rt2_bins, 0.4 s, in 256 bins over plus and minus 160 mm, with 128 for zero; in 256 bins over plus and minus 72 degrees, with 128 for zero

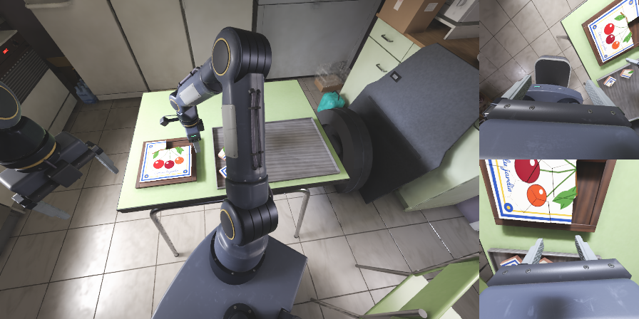R 417 -416 67, 1 0 -100, 74 -67 0, 63. L 373 -59 318, 0 0 -100, 0 -100 0, 110. Base. Head -60 55. Camera 8 -64 687, 28 -49 -82, -87 -49 0

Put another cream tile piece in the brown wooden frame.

0 74 105 126 128 128 66 108 128 128 128 128 128 128 0 128 128 128 128 128
